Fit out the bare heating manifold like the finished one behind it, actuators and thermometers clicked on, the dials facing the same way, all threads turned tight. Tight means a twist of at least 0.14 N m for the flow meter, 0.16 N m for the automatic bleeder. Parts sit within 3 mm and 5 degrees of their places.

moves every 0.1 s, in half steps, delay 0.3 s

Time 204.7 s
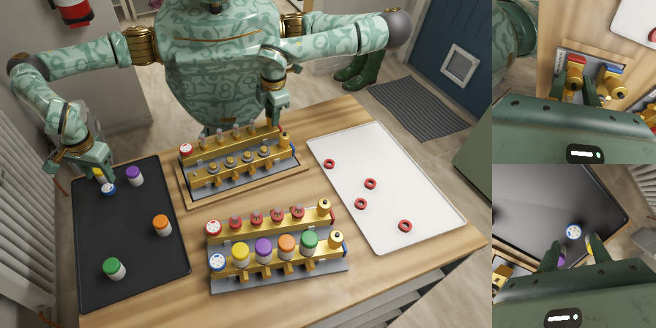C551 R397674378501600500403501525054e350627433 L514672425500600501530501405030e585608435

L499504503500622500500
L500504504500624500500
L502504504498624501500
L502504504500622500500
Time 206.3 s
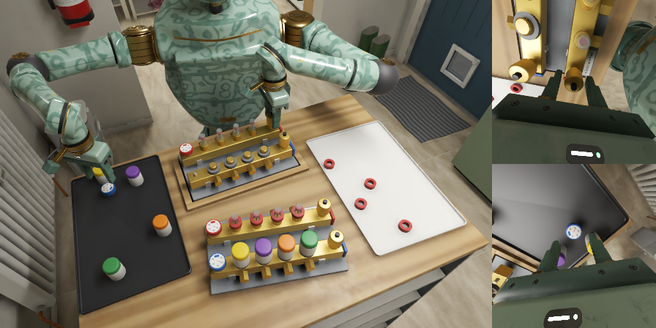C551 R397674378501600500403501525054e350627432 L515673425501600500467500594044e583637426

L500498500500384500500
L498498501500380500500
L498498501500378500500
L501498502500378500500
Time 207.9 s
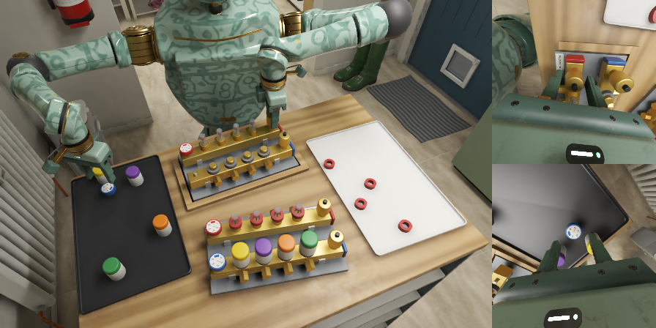C551 R397674378501600500403501525054e350627433 L514672426500600501531501405044e583602437

L501498502500380500500e488470517
L500498500500380500500e494488507
L500500500500378500500e499496503
L501498502500386500460e501498502
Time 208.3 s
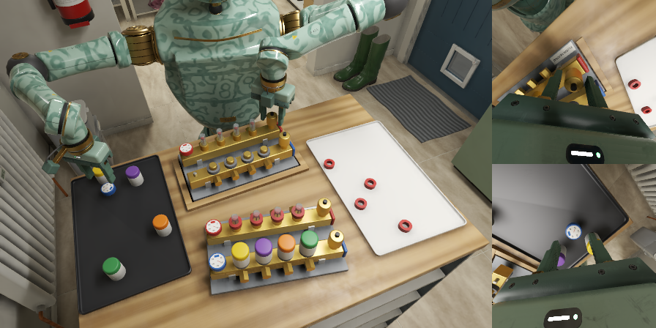C551 R397674378501600500403501525054e350627433 L514672426500600501594500465044e580593442

L499498503500428500460
L501498502500472500460
L501500502
hold
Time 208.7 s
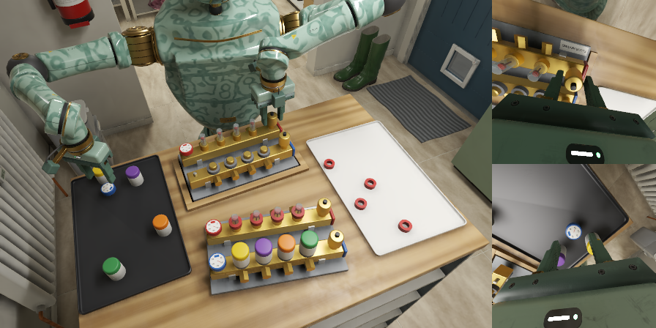C551 R397674378501600500403501525054e350627432 L514672426500600501589499545031e579591443

hold
L501500502500552500500
L501500502500600500500
L501500502500620500500
L501500502500622500500
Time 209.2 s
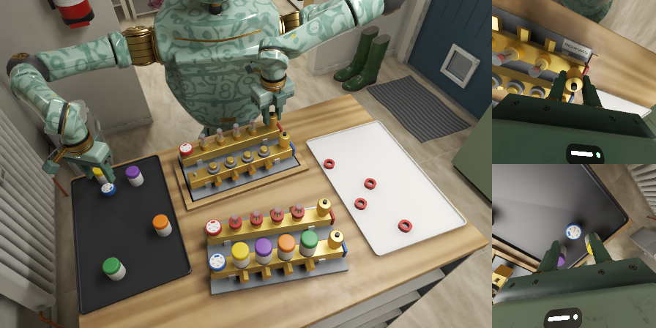C551 R397674378501600500403501525054e350627432 L514672426500600501587499550030e578590443

L501500502500622500500
L501500502500622500500
L501500502500622500500
L501500502500622500500
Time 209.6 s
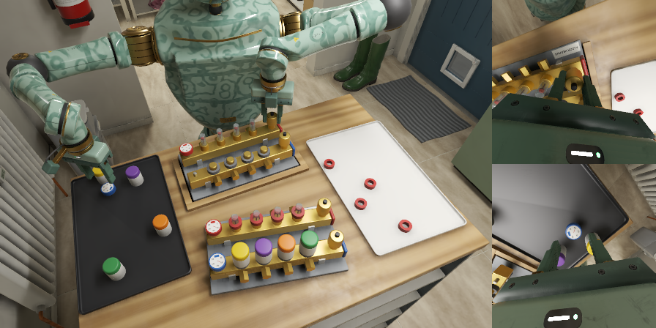C551 R397674378501600500403501525054e350627432 L514672425500600501599500484030e582599439

L501500502500620500500e510554480
L501500502500620500500
L501500502500622500500
L501500502500622500500
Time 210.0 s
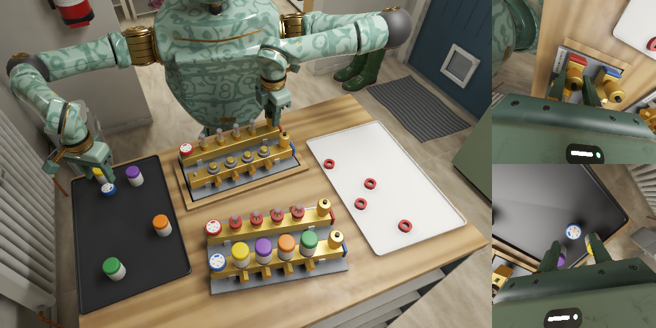C551 R397674378501600500403501525054e350627433 L514672425500600501539500408030e585609435

L501500502500622500500
L501500502500622500500
L501500502500620500500
L501500502500620500500
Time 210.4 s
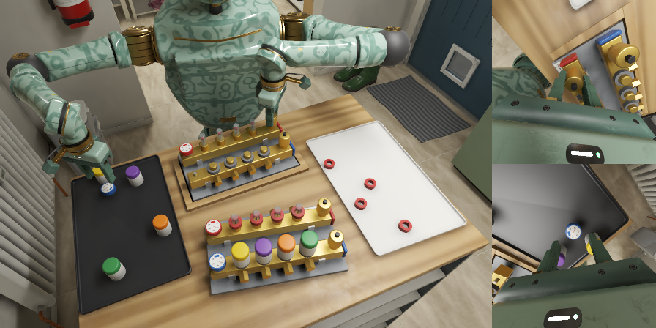C551 R397674378501600500403501525054e350627433 L514673425501600501454501411030e586619431

L501500502500622500500e496554486
L501500502500622500500
L501500502500620500500e494538492
L501500502500622500500e496520495
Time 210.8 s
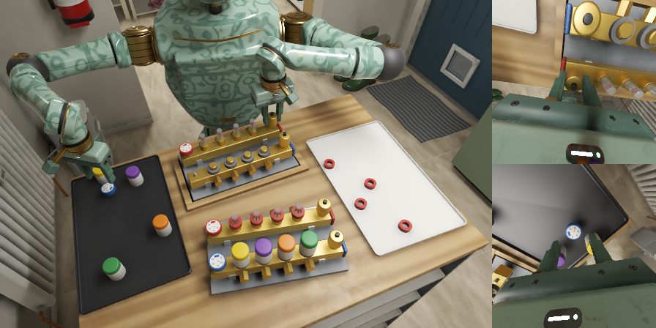C551 R397674378501600500403501525054e350627433 L514673425501600501402501480030e585628428

L501500502500622500500e502506499
L501500502500612500514e505496502
L501500502500572500500
L501500502500528500500
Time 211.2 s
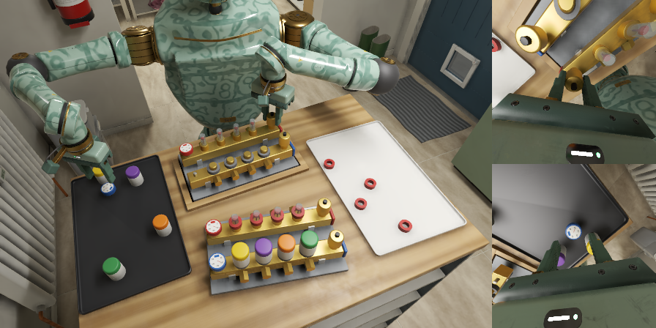C551 R397674378501600500403501525054e350627433 L514673425501600500423501564030e583636426

hold
L500498500500490500500
L501498502500450500500
L501498502500406500500
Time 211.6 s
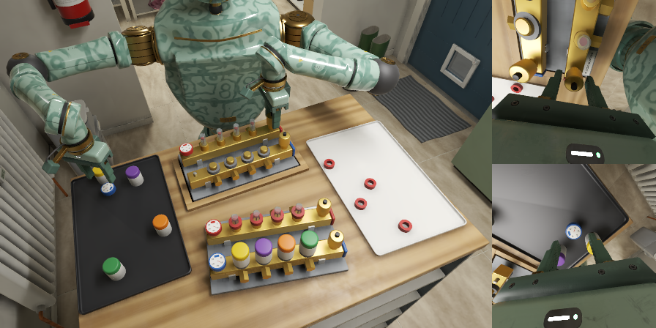C551 R397674378501600500403501525054e350627432 L515673425501600500468500595044e583637426

L499498503500382500500
L498498501500378500500
L500500500500378500500
L501500502500380500500
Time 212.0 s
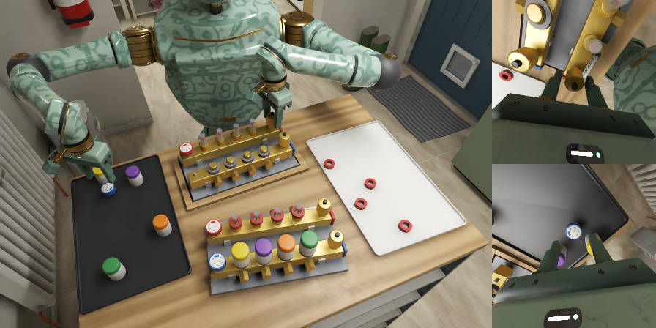C551 R397674378501600500403501525054e350627432 L515673425501600501437500578044e584632427

L501498502498380501500
L499498503500378500500
L498498501500378500500
L500498500500380500500
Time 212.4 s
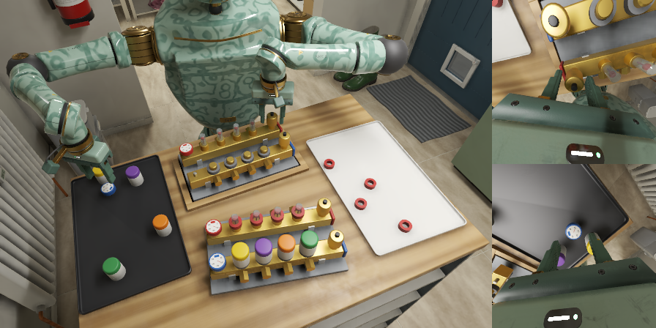C551 R397674378501600500403501525054e350627432 L515673425501600501401501511044e586622430

L500498500500380500500
L501498502500378500500
L500500500500378500500
L500500500500380500500
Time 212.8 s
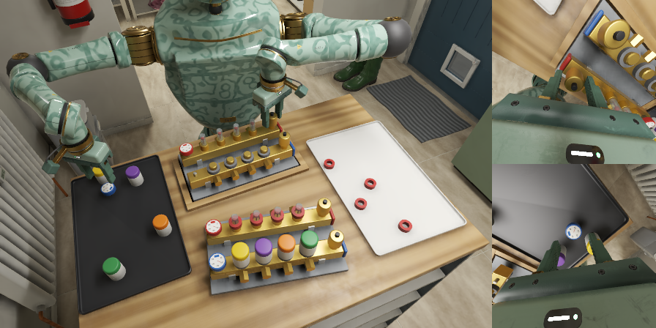C551 R397674378501600500403501525054e350627432 L514673425501600501437501422044e585612434

L500498500500380500500
L501498502500380500500
L501498502500378500500
L500498500500378500500
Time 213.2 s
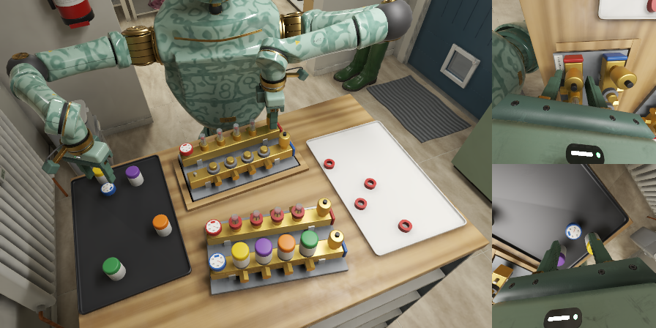C551 R397674378501600500403501525054e350627432 L514673425500600501521501402044e583602437

L500498500500380500500e487470515
L500498500500380500500e496488506
L501500502500380500500e502502499
L501500502500386500460e503500501
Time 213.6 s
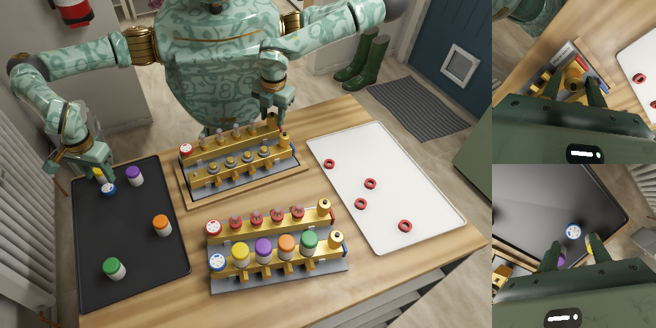C551 R397674378501600500403501525054e350627432 L514673425500600501589500455044e579592442

L499500503500428500460
L499498503498472501464
L501498502
hold
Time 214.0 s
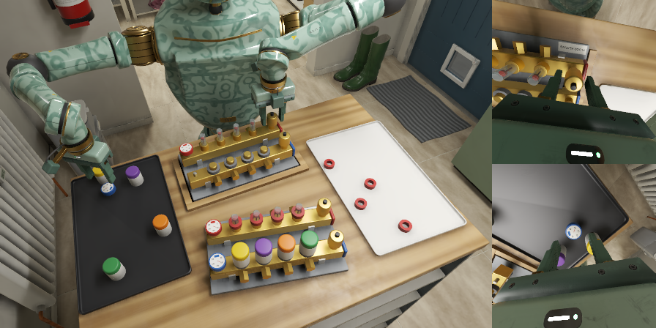C551 R397674378501600500403501525054e350627432 L514673425500600501592499538036e579591442

L501498502500502500500
hold
hold
L501498502500550500500
L501500502500600500500
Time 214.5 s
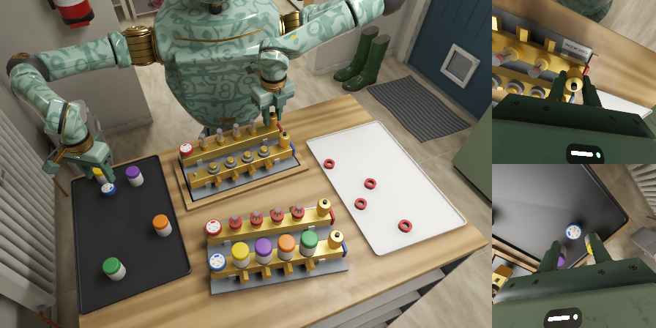C551 R397674378501600500403501525054e350627433 L514673425500600501587499550030e578590443

L501500502500620500500
L501500502500620500500
L501500502500620500500
L501500502500622500500
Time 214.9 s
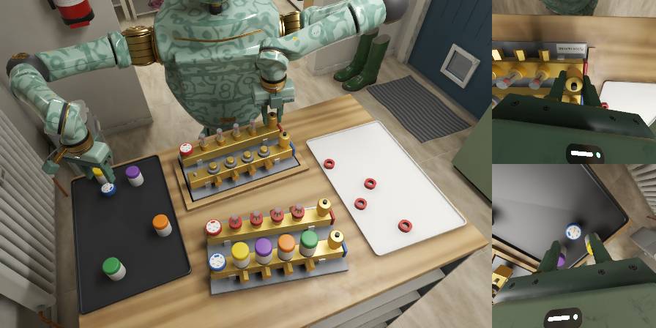C551 R397675378501600500403501525054e350627433 L514673425500600501599500517030e580595441

L501500502500622500500
L501500502500622500500
L501500502500622500500
L501500502498622501500
